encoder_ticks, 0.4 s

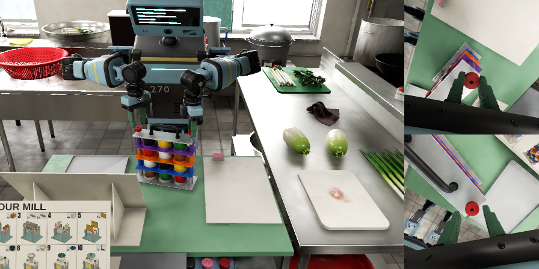R joints 121 28 -90 93 -78 96 -160, 489 -112 1112, 0 0 -100, 73 -69 0, 42. L joints 129 19 -106 76 111 -87 158, 549 105 1103, 0 0 -100, 97 26 0, 26. Torso joints 471. Base. Camera 1737 84 1733, -88 4 -47, 4 100 3
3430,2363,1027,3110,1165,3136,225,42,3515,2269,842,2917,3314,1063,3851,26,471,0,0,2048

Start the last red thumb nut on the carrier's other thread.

3430,2363,1027,3110,1165,3136,225,42,3512,2266,841,2914,3312,1065,3850,0,471,0,0,2048
